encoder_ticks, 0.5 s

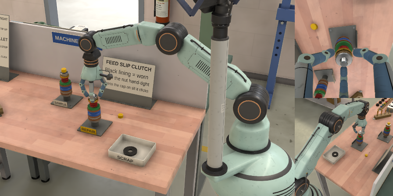R joints -38 47 55 -3 73 -52, 515 398 164, 0 2 -100, -1 100 2, 49, tips 0 -32 147, 28 16 146, -28 16 146. Torso joints 308. Base. Camera -838 962 1000, 73 -46 -50, -52 -85 1
1621,2587,2674,2017,2875,1452,49,0,-32,147,28,16,146,-28,16,146,308,0,0,2048

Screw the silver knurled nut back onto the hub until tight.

1619,2587,2673,2012,2877,739,49,0,-33,147,28,16,146,-28,17,146,308,0,0,2048
